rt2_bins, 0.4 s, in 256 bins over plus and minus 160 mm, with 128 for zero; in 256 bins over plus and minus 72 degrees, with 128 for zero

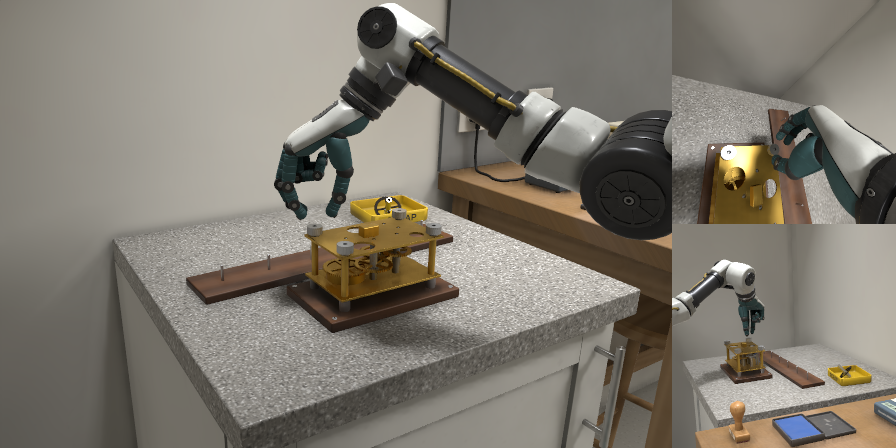R 575 -329 997, -1 0 -100, 88 47 -1, 23, tips 15 27 124, 24 65 125, 6 65 125, -10 40 66, -21 39 60. Base. Camera 200 306 1227, 45 -83 -32, -88 -48 0

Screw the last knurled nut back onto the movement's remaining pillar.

0 128 129 120 128 128 128 192 128 128 128 128 128 129 128 127 128 128 128 128 128 127 128 128 128 128
